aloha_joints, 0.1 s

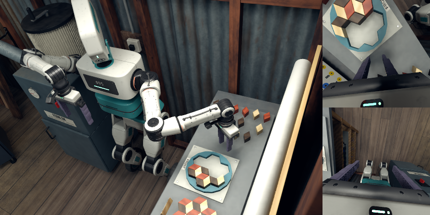R joints 134 3 -95 77 -47 97 -106, 370 42 1174, 0 0 -100, 0 -100 0, 128. L joints 92 31 84 101 -93 -94 15, 117 652 943, 0 -1 -100, -54 -84 0, 46. Torso joints 344. Base. Camera 877 923 2073, -55 -43 -71, -47 87 -16
[1.605, 0.548, 1.474, 1.761, -1.617, -1.649, 0.255, 0.36, 2.332, 0.060, -1.666, 1.347, -0.819, 1.694, -1.843, 1.00, 0.344, 0.000, 0.000, 0.000]

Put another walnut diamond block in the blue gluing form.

[1.633, 0.697, 1.464, 1.670, -1.624, -1.631, 0.179, 0.36, 2.335, 0.057, -1.664, 1.338, -0.817, 1.702, -1.845, 1.00, 0.342, 0.000, 0.000, 0.000]
